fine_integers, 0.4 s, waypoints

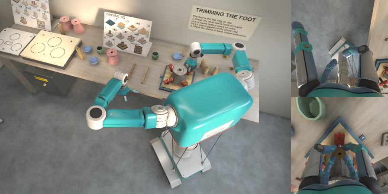R 423 -192 105, 0 0 -100, -76 66 0, 23, tips 0 -18 122, 19 0 122, 0 18 122, -17 0 122. L 352 377 174, 0 1 -100, 100 -5 0, 22, tips 0 18 111, 94 0 110, 0 -17 111, -94 0 110. Base. Camera -308 513 1256, 47 -21 -86, -41 -91 0
42254,-19246,10459,-13024,28529,18,2291,0,-1836,12159,1880,0,12175,0,1795,12189,-1747,0,12192,35224,37697,17353,-22749,-21544,-129,2204,0,1802,11137,9434,0,11027,0,-1743,11081,-9448,0,11015,0,0,0

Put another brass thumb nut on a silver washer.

42217,-19231,9158,-13022,28518,12,796,0,-997,11739,581,-100,11575,200,487,11583,-642,-100,11688,35215,37698,17358,-22749,-21547,-133,2211,0,1810,11142,9661,0,10846,0,-1710,11085,-9652,0,10850,6,0,1
